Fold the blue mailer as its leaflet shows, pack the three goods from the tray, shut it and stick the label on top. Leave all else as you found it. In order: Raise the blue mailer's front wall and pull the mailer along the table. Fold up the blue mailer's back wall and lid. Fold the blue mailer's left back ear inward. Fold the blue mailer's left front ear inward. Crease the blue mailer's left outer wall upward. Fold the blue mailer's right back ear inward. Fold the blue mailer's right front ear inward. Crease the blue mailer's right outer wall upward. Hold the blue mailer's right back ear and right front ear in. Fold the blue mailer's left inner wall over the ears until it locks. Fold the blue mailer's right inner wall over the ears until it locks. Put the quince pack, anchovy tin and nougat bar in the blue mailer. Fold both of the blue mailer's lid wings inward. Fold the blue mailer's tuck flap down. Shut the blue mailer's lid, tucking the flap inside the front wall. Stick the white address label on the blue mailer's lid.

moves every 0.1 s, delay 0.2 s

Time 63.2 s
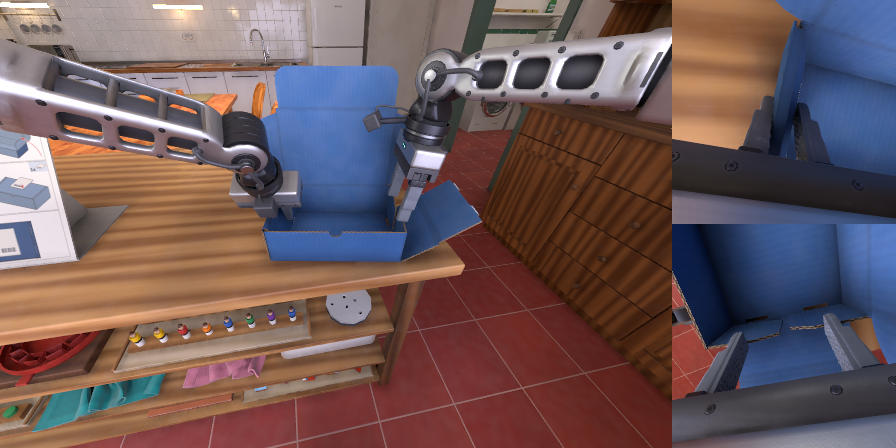C537 R530567350485599500501500600078e586508296 L472577356503588548600497499020e414502293 E500538

L496500501499500503491
L497501501499500503493
L498501501500500502494
L499501501500500501495
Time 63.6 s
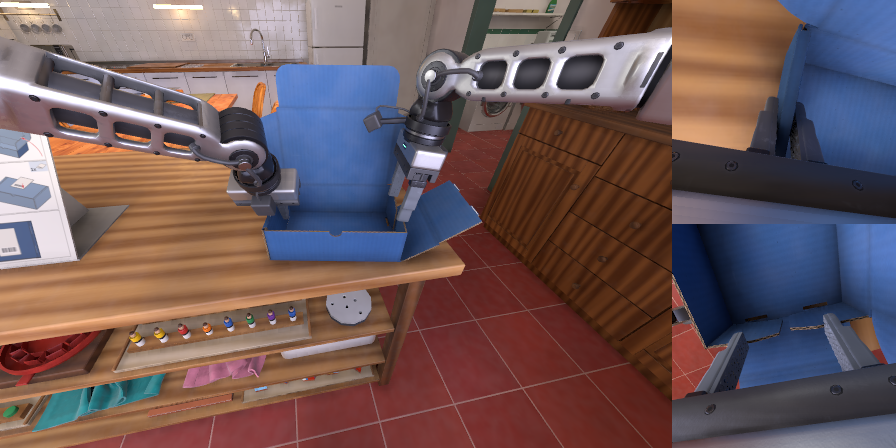C537 R531568350485599500501500600077e586508296 L471577356502588547600499499012e414502293 E500538

L499501501500500501495
L499502501500500501497
L499507501
L500513501e499510505
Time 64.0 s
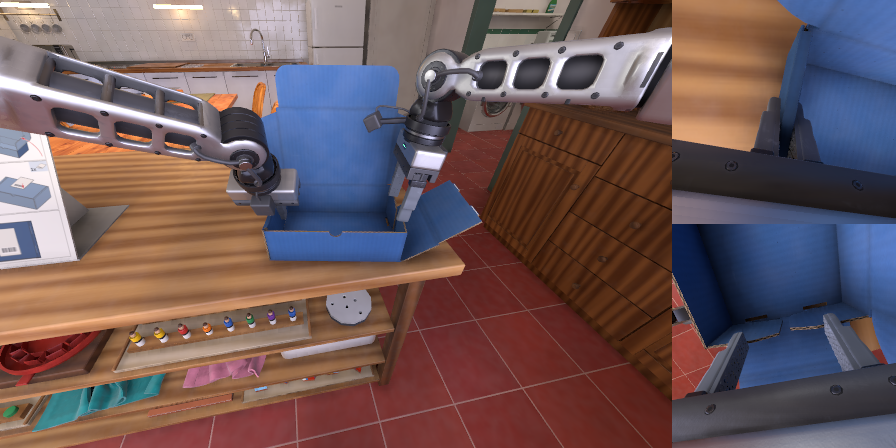C537 R531568350485599500501500600077e586508296 L471577356501588547600500499009e414502293 E500538

L500518501e497516507
L500524501
L499528501498499500509
L499530500
